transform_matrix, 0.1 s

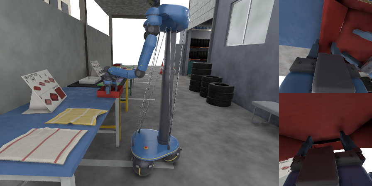R 468 -12 821, 4 67 -74, -100 6 0, 93. L 472 85 851, -1 0 -100, -6 -100 0, 42. Base. Camera 195 1505 1232, -2 -97 -26, -100 1 3
right matrix: -0.043 -0.998 0.041 0.468 -0.736 0.059 0.674 -0.012 -0.675 -0.001 -0.738 0.821; gripper: 0.093
left matrix: 0.998 -0.058 -0.007 0.472 -0.058 -0.998 0.001 0.085 -0.007 -0.001 -1.000 0.851; gripper: 0.042
base: 0.000 0.000 0.000

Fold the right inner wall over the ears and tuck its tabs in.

right matrix: -0.044 -0.998 0.039 0.468 -0.742 0.059 0.668 -0.012 -0.669 0.000 -0.743 0.814; gripper: 0.094
left matrix: 0.998 -0.059 -0.006 0.474 -0.059 -0.998 -0.006 0.084 -0.005 0.006 -1.000 0.849; gripper: 0.040
